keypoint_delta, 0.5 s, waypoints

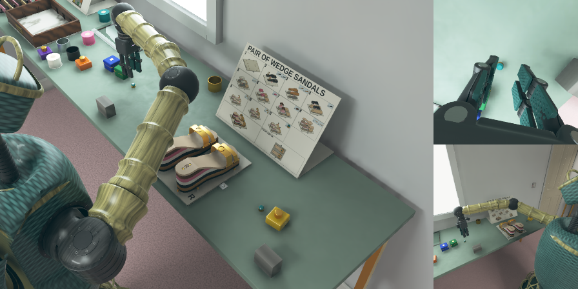R -332 1039 1479, 0 100 -1, -59 -1 -80, 35. Base. Camera 1138, 0 70 71, 100 0 0

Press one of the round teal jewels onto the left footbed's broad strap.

R491534515500499505500501505 B500500500
